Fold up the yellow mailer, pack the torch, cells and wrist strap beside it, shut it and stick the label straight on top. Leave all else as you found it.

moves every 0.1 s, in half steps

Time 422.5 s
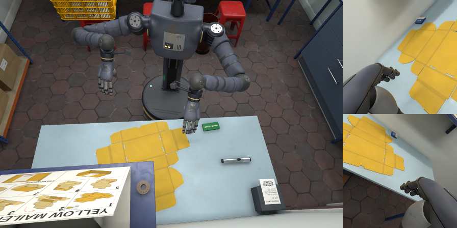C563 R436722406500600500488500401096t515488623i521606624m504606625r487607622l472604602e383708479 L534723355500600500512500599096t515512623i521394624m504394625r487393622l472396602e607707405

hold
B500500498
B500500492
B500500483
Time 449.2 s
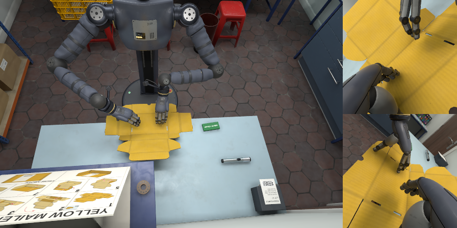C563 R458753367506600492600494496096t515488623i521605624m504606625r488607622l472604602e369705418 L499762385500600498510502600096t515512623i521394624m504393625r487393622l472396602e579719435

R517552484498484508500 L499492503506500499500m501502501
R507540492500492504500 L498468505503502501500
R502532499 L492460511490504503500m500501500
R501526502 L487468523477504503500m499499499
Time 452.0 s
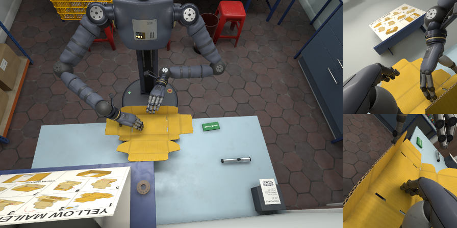C563 R460762364503599490600498504096t515488622i521605624m503608626r488607622l472604602e375708415 L489741380482571432518570569096t515515622i521394624m504394625r487393622l472396602e583721441

Rm503502499 L505518475533494489500t500489503
Rm504501500 L507522483535494488500
L508526485535492488500
Rm503499501 L510528485535492488500t497495501
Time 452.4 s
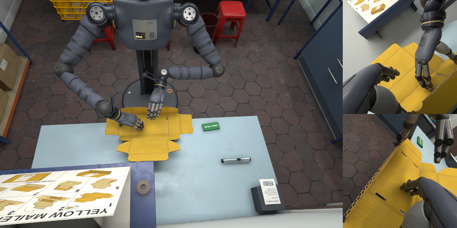C563 R460762364502599490600498504096t515488622i521605624m504609624r488607622l472604602e375708415 L490745378491587452519549585096t517508624i521394624m504394625r487393622l472396602e580718435

L512530484536492490500t497497501e486484469
Rm502498501 L514534484537492489500t497499500e486484469
Rm502497501 L514534488536490490500t497501499e484488474
L516536492536490490500t498502499
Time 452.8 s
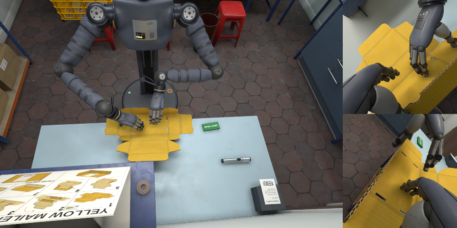C563 R460762364502599490600498504096t515488622i521605624m504609624r488607622l472604602e375708415 L492751377498596473517526595096t515509624i521394624m504394625r487393622l472396602e577715429

Rm502496502 L516542500536490490500t498503498
L514542509535490493500t498504498
Ri500498501m502495502 L508530507523494497500t498504498
Ri500500501 Lt499503499
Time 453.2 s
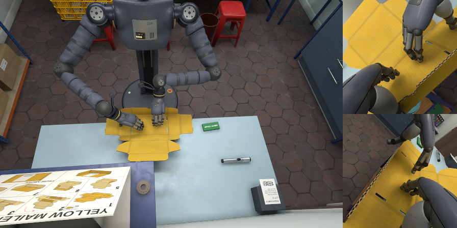C563 R460762364502599490600498504096t515488622i521605624m504609625r488607622l472604602e375708415 L495758379505600499510501599096t513516620i521394624m504394625r487393622l472396602e574715427

Rm502494502 L505510497t500501500
Ri500501500
Rm502493502
hold
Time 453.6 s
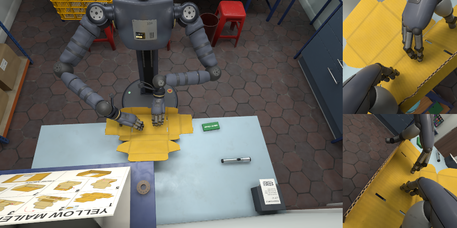C563 R460762364503599490600498504096t515488622i521605624m504609625r488607622l472604602e375708415 L495759380505600499510500600096t515519620i521394624m504394625r487393622l472396602e574715427

hold
Rm502492502
hold
Rm502491501
L507514492500502500500
L510520485500504500500
Rm502491502 L510528485502504499500
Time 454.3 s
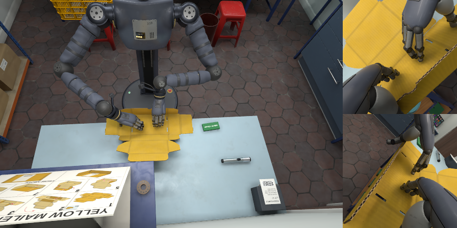C563 R460762364503599490600498504096t515487622i521606624m504607625r488607622l472604602e375708415 L496759379505600499511501599096t514519619i521394624m504394625r487393622l472396602e574715427

L506530490502504499500
L503526496
Rm501493502 L502530499
L502532499m501498500
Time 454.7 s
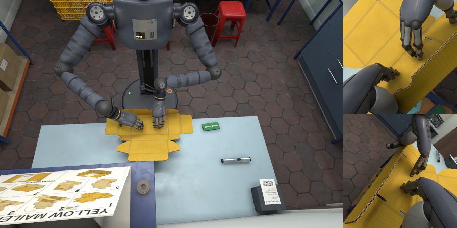C563 R460762365503599490600497504096t514488622i521606624m504605625r488607622l472604602e375708415 L496762378505600496512503599096t513518620i521394624m503395624r487393622l472396602e575716428

Lm501498501
Rt503504501m501495502 L504528498
Lt500499500
R497516499m501496502 Lt501499500m502497502
R497502499e496490497
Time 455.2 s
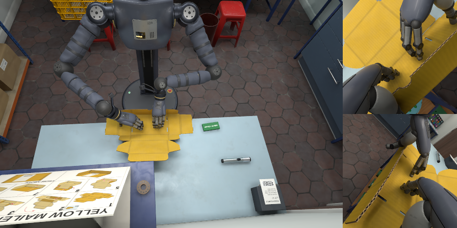C563 R460762365503599490600497505096t514488622i521606624m504605626r488607622l472604602e375708415 L496763378504600495512504599096t514518620i521394624m503395624r487393622l472396602e575717429

R496474497505504502500t504504501e490480494
R492444493504510500500t502501501m501497501 Lm502496502
R489438492506518494500t499497500m499503499 Lm502495502
R487456493510524490500m499505498 Lm502494502
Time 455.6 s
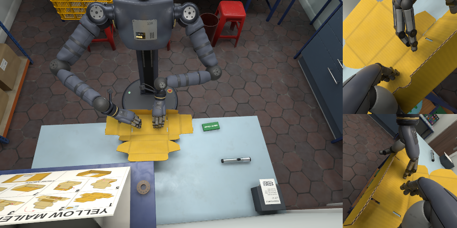C563 R459752365504600493600496497096t517490624i521606624m505602627r488607622l472604602e371704415 L496762377504600494512505599096t514517620i521394624m504396625r487393622l472396602e575717429

R485470492511528487500
R483476493513530486500t499499500
R484478495513530486500m500501500 Lm503493500
R484478495513528486500 Lm503492500
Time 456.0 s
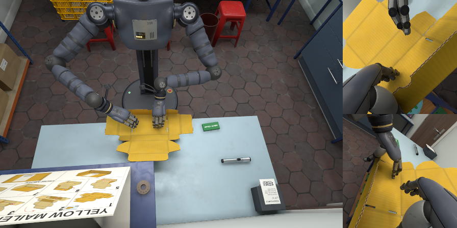C563 R456745365513599500596487474096t515488623i521606624m504606625r488607622l472604602e366702420 L496762377504600494512506599096t514517620i521394624m504396626r487393622l472396602e575717429

R484478495513528486500
R485478497512530484500
R486482499510530485500 Lm502499501
R485486501510530485500 Lm502500501
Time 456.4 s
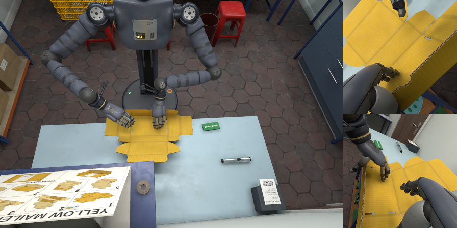C563 R453740366524597504586480452096t515488623i521606624m504606625r488607622l472604602e360700425 L496763377505600494512505599096t515517620i521394624m504389625r487393622l472396602e575717429

R485492506509530486500 Lm502501501
R487496509506530486500
R489500513505530484500 Lm502502501
R488504516505530484500 Lm502503501
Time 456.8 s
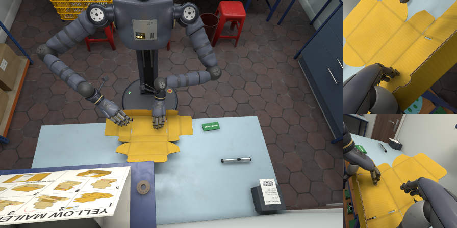C563 R450738369536593501569474433096t515488623i521606624m504606625r488607622l472604602e354698433 L496763377505600494512505599096t515517620i521394624m504390625r487393622l472396602e575717429

R487506518503530485500 Lm502504501
R488508520503530485500 Lm502505502
R494506514503522489500e486494528
Lm501506502
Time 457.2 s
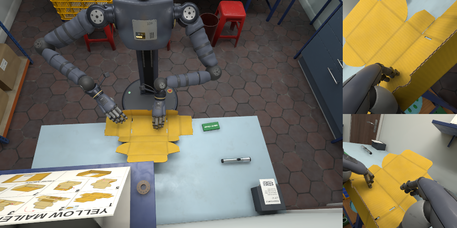C563 R448738373546589495551469420096t515488623i521606624m504606625r488607622l472604602e349697442 L496763377505600495512505599096t515517620i521394624m504390624r487393622l472396602e575717429

hold
Lm501507503
Lm501507503
Lm501508503
Rl500497502
